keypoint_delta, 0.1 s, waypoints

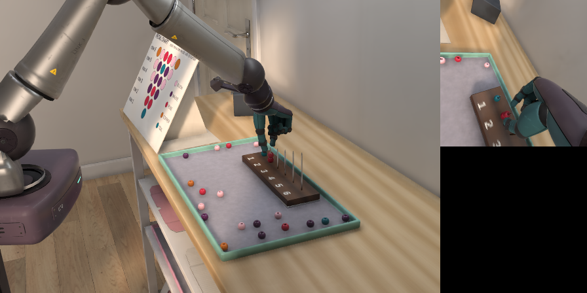R 92 523 1246, 0 100 0, 55 0 83, 12, tips 15 27 125, 15 66 125, 7 43 71, -10 40 64, -21 39 59. Camera 598, -2 39 92, 100 5 0

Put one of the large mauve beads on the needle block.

R480489509496500496501500504t499500500i500500501m500500501r500500501l501500500
